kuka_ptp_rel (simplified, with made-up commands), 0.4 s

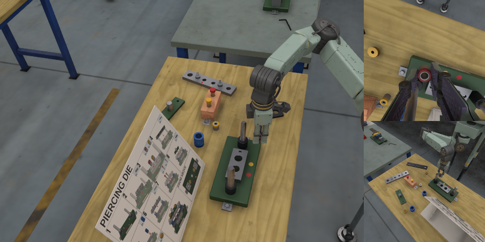R joints 57 102 -72 125 -69 98 -125, 588 53 107, 0 0 -100, -30 95 0, 23. Torso joints 590. Base. Camera 520 863 1048, 26 -63 -73, -95 -30 -8

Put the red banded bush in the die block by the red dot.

PTP_REL {A1 -10.52, A2 4.09, A3 -4.36, A4 -7.93, A5 0.36, A6 -3.05, A7 18.11}
GRIP(0.4)
